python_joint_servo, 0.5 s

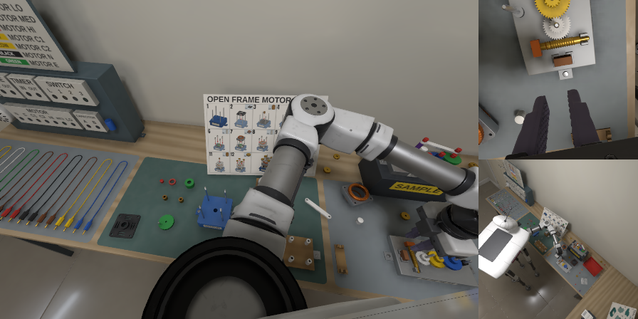R joints 28 94 95 105 88 83 -28, 326 -488 118, 0 -1 -100, -97 25 0, 22. Torso joints 677. Base. Head -9 52. Camera 244 -11 662, 61 -9 -79, -15 -99 0
arm.servo_j([0.484, 1.638, 1.665, 1.833, 1.535, 1.457, -0.489])
arm.gripper.move(0.022)
torso.move(0.677)
base.move(0.000, 0.000, 0.000)
head.move(-0.150, 0.909)

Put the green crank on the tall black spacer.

arm.servo_j([0.062, 1.688, 1.635, 2.226, 1.512, 1.448, -0.531])
arm.gripper.move(0.044)
head.move(-0.151, 0.909)
